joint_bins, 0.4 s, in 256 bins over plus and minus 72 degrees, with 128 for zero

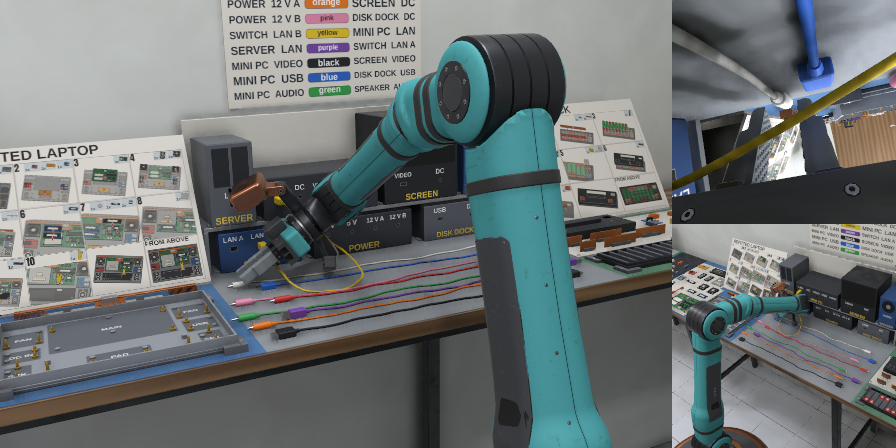R joints 5 10 108 60 72 -112, 740 131 24, 12 82 -56, -99 15 0, 23. Camera -426 499 415, 88 -42 -24, -44 -90 -4

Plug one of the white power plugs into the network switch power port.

128 128 129 128 128 127 52
